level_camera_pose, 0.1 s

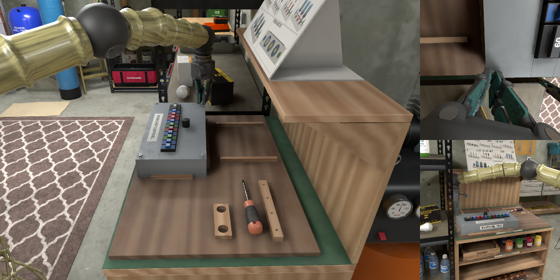R -24 462 1120, -1 100 0, -96 -1 28, 7. Camera 558, 0 50 86, 100 -1 0
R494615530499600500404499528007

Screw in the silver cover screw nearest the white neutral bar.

R496616529500600499428500569000
